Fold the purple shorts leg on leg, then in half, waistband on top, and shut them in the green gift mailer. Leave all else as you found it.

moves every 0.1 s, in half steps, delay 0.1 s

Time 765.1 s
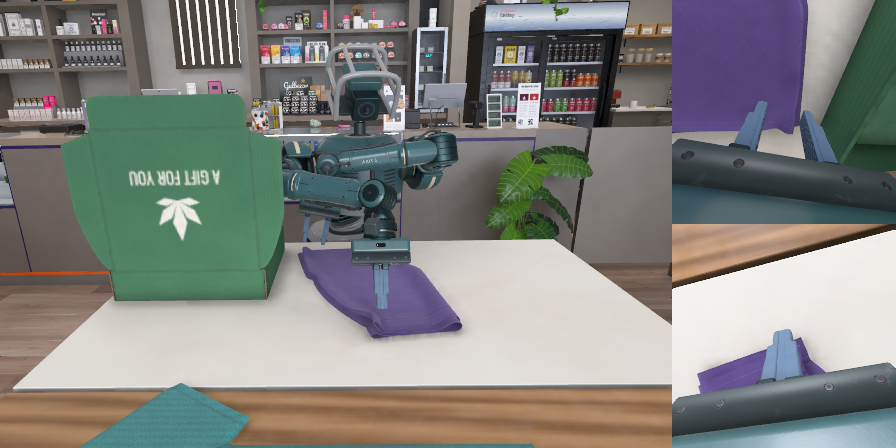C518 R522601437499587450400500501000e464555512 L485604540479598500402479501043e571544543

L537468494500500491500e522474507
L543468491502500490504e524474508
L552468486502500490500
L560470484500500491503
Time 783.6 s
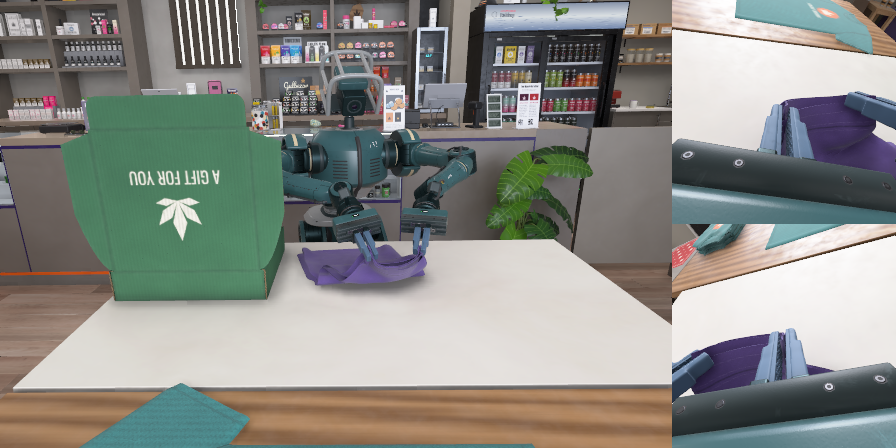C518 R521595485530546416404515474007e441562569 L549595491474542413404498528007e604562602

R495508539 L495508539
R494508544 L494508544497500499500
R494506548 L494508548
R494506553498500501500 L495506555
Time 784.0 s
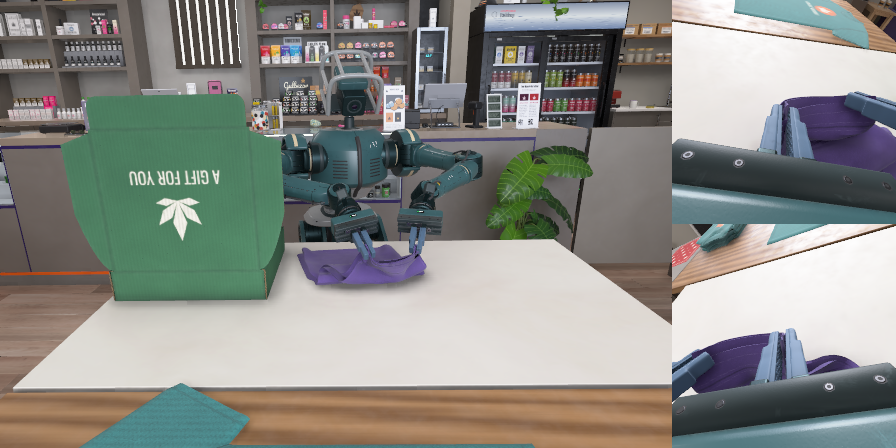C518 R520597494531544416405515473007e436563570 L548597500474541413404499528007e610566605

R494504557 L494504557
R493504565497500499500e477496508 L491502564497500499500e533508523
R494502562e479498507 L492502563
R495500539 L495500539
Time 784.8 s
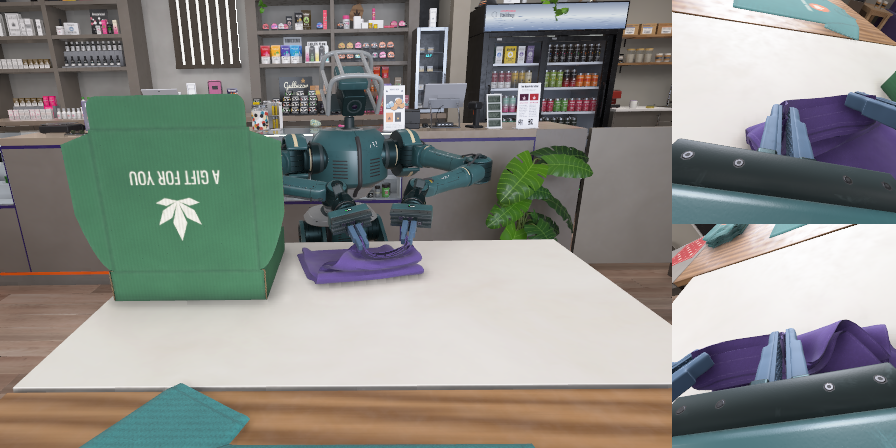C518 R518598511531543415405515473007e429564573 L546598517474540412404500528007e620570612

hold
hold
L500502500
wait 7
R499500503 L499500503
R498500517 L498500517
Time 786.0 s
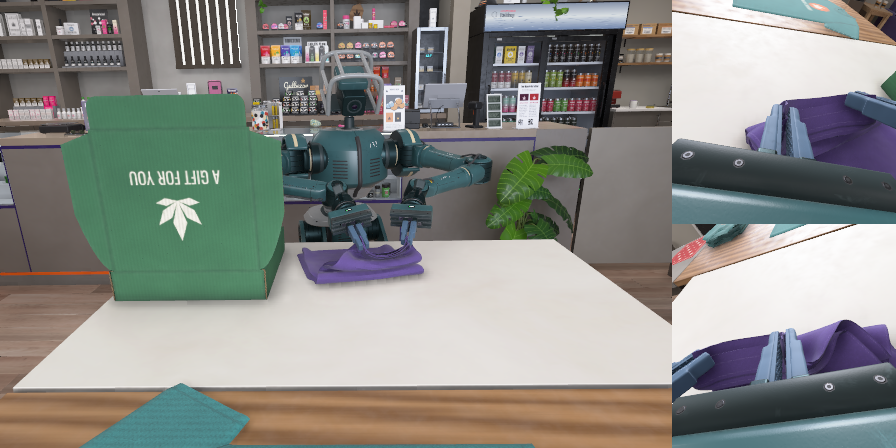C518 R518598511531543415405515473007e429564573 L546598517474540412404500528007e620570612

R496502531 L496500531
R495502539 L497502538
R495504539 L497504538
R496504536 L494504537
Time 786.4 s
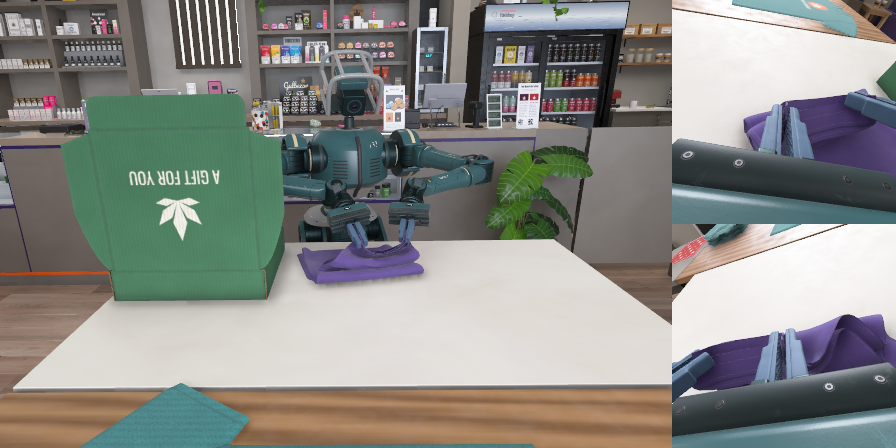C518 R518598517531543415405515473007e427565574 L545598523474540412404500528007e622571614

R496504536 L494502537
R496504536 L495504534
R495504534 L497504533
R496504531 L497504533e513502511
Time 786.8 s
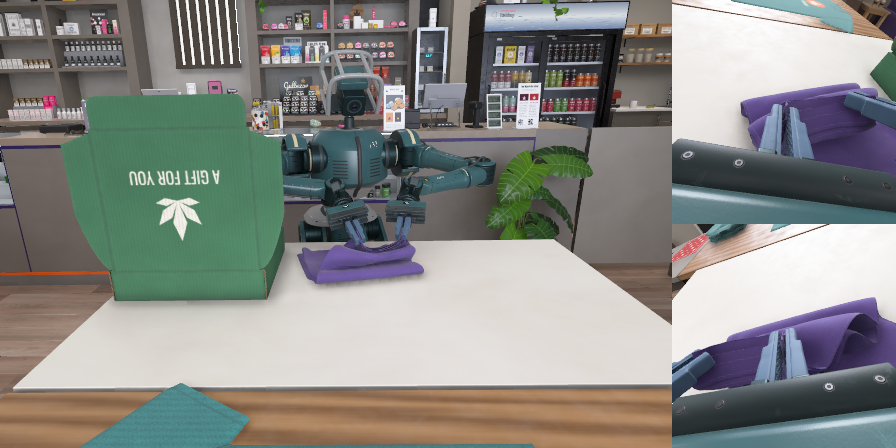C518 R517599525531543415405515473007e426565574 L544599531474540412404500528007e624573616

R497504533 L495504534e509502509
R496506531 L496506531e509504509
R495506530 L495506530e505504506
R498506530e502498499 L497506529
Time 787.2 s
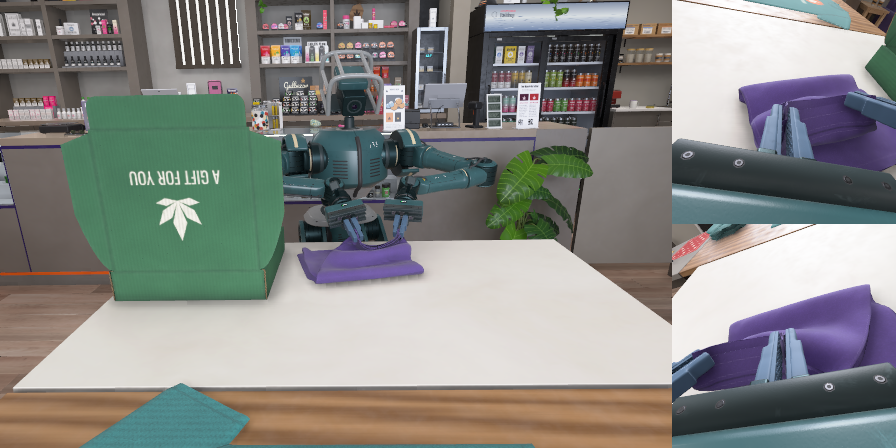C518 R516600533531543415405515473007e425566575 L543600538474540412404500528007e626574618

R500506530e509482495 L497506529
R499506528e511462494 L496506527
R498506526e515454494 L496506527
R498506526e520454494 L498508526
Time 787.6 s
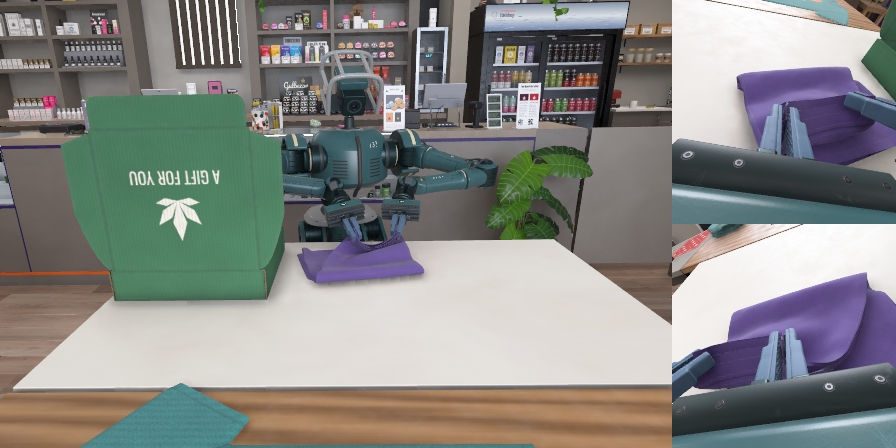C518 R515602539531543415405515473007e426562574 L542602545474540412404500528007e627575620

R497506524e518454495 L497508524
R497504515e512470498 L499504514
hold
R500502500 L498500501
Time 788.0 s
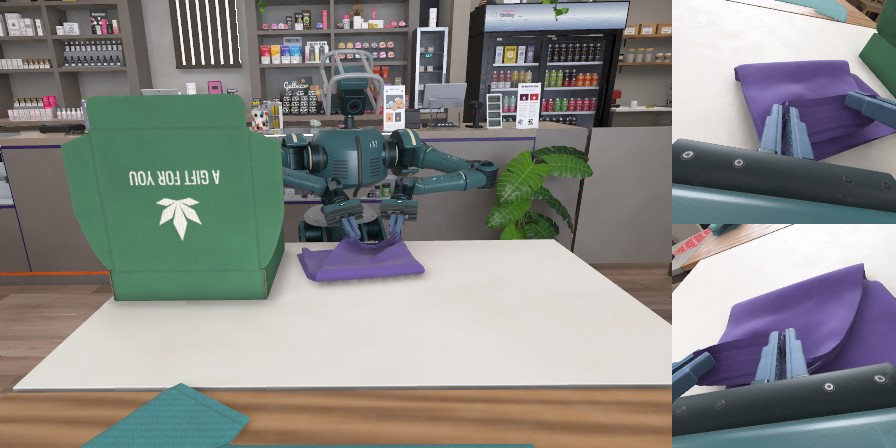C518 R515603544531543415405515473007e430554573 L542603549474540412404500528007e628577621

hold
hold
hold
R501470486 L501472486
R505442470 L505442470
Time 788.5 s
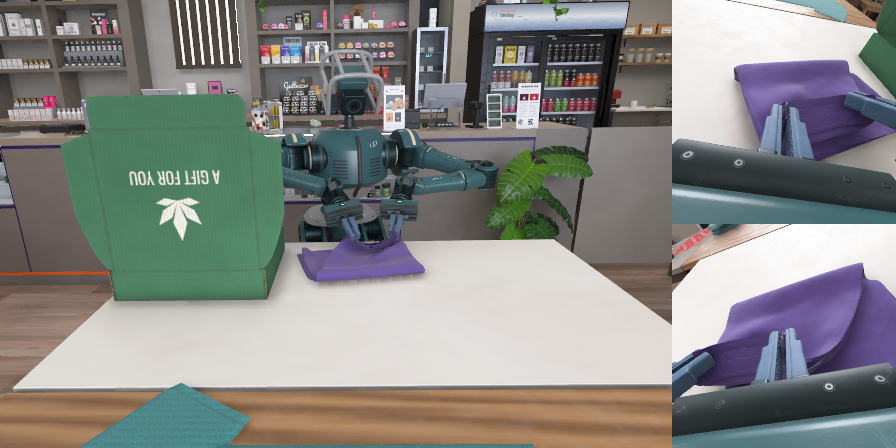C518 R515603543531543415405515473007e430554573 L542603549474540412404500528007e628577621

R505432461 L506434463
R504436457 L505438459e497456490
R504442455 L505442454e494458489
R506446452 L506446452e491462487
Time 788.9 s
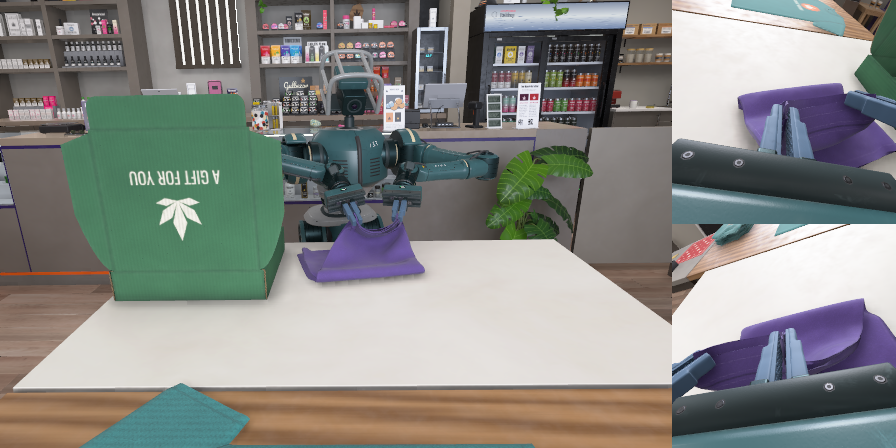C518 R516588535531543415405515473007e427546576 L543588541474540412404500529007e627568618

R507452449e498488505 L507452449e489468488
R506456447e503482505 L508456446e485472490
R505458441 L508458442e484474486
R508458435 L507458435e477472483
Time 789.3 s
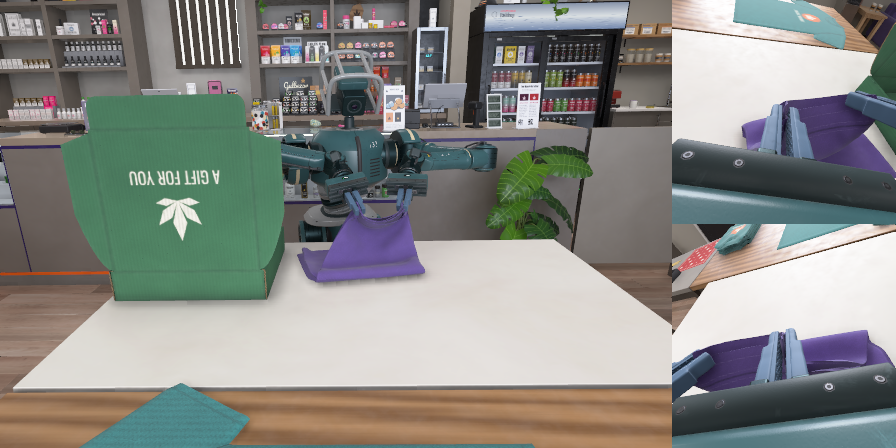C518 R517578523531543415405515473007e427542578 L544578529474540412404500529007e624561616

R508462430 L507462428e474478480
R510466425 L509466423e471482479
R508472421 L511472422e465482476
R508486421 L511484422e462488475
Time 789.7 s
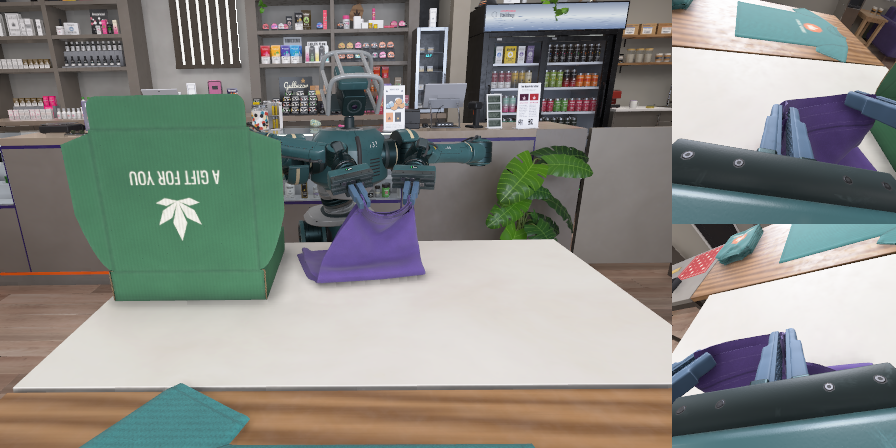C518 R519570507531543415405515473007e431539577 L546570513474540412404500529007e618556611

R509498418 L509498418e457496473
R510510416 L510510416
R510524416 L512522415
R510530416 L510530416
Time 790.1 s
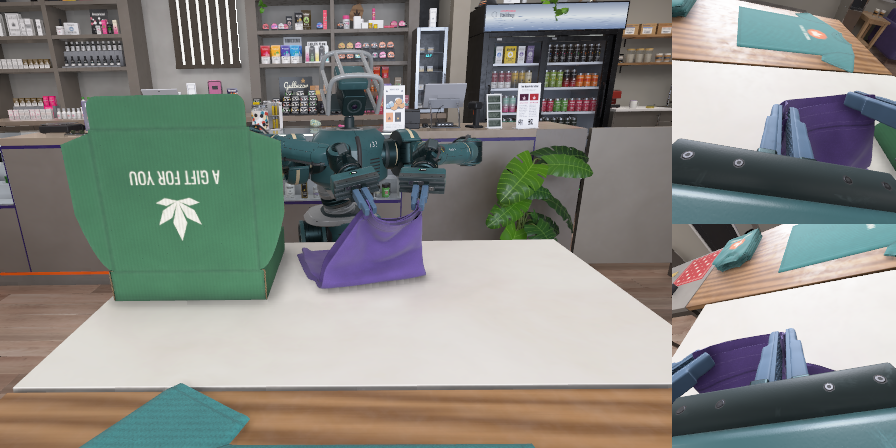C518 R521569489531543415405515473007e439540573 L548569495474540412404500529007e608554605

R510536425 L509536423
R508540437 L507538435
R505544450 L507542449
R502548461 L505548459
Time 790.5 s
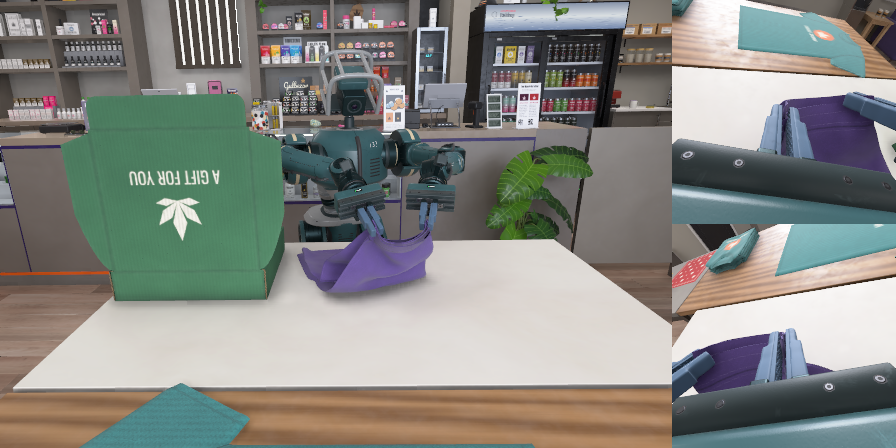C518 R523577473531543415405515473007e450546569 L550577479474540412404499528007e593560598

R501548472 L502550470
R502544483 L500544482
R501534502 L500532500
R499524519 L499524516
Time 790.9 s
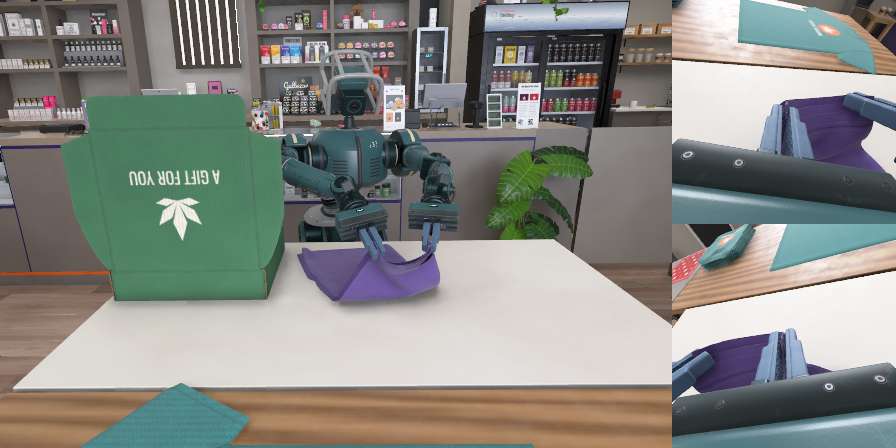C518 R524587467531543415405515473007e455553567 L551587473474540412404499528007e580566595

R496516531 L499518532e566496510
R495514541 L496516543e574484515
R495510546e464498505 L496514548
R494506548e467490506 L495510550
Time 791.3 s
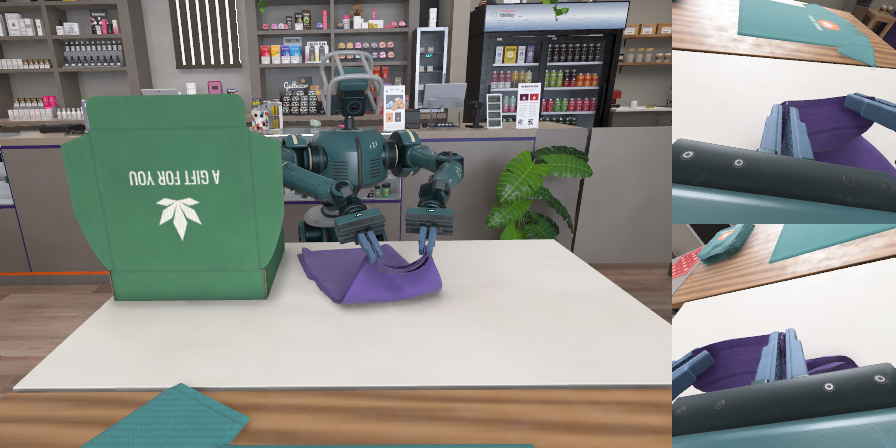C518 R523591475531543415405515473007e450554568 L550591480474539412404500528007e592566598

R494504553 L494506553
R491508557 L492508558
R494504557 L492502558
R493504560 L493502560
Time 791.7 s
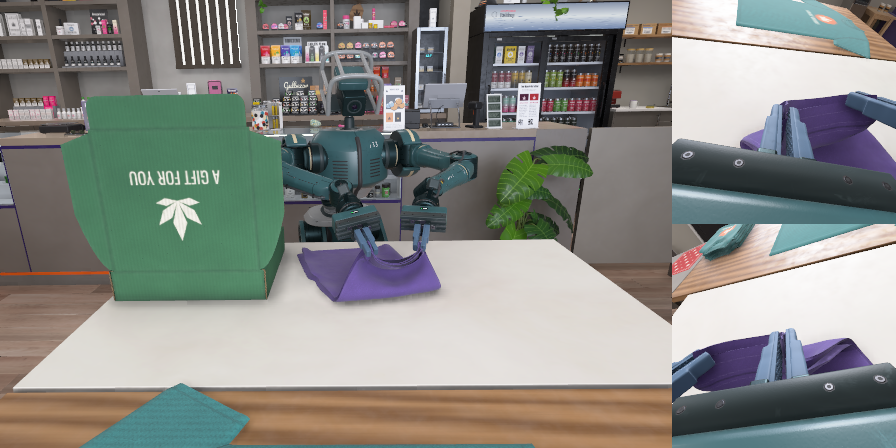C518 R521592487531543415405515473007e442553569 L549592493474540412404500528007e605566602

R494504557 L492506558
R493506556 L491506557
R494508553 L492506554
R495508550 L495510550
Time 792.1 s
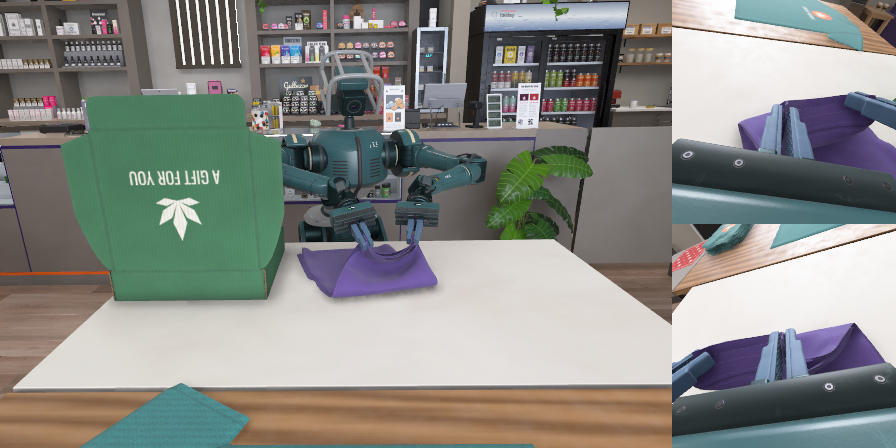C518 R520593500531543415405515473007e435553571 L547593506474540412404500528007e613569607

R494510548 L494510548
R494512548 L494512548
R494514548 L493512547
R496514548 L495514546
